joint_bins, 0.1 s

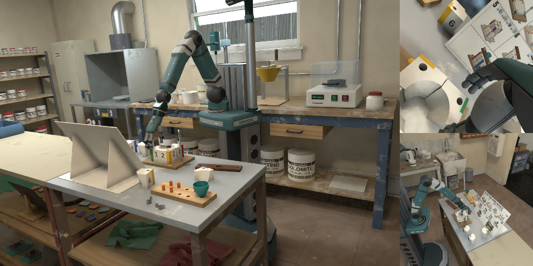R joints -10 20 124 6 -12, 527 89 919, -8 -14 -99, 94 33 -13, 66, tips 15 6 124, 24 88 125, 7 88 125. Torso joints 612. Base. Camera 1182 1421 1346, -55 -79 -26, -81 59 -8

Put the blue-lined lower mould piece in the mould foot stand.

124 130 122 137 152 174 128 128 128 128 128 128 128 128 128 128 128 128 128
